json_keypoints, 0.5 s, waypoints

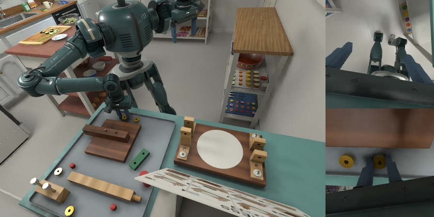R 335 -255 21, 0 -1 -100, -61 -79 1, 26. L 313 163 286, 0 0 -100, 0 -100 0, 110. Base. Camera 931 -378 613, -61 36 -70, 59 80 -10
{"right": {"points": [334.9, -254.3, 141.3, 348.8, -237.2, 21.1, 320.6, -273.6, 21.5]}, "left": {"points": [312.7, 163.1, 406.5, 312.8, 98.0, 286.5, 312.6, 228.0, 286.4]}, "base": [0.0, 0.0, 0.000]}

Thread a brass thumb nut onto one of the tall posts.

{"right": {"points": [345.4, -247.1, 163.0, 351.1, -240.1, 43.0, 339.3, -256.2, 43.1]}}
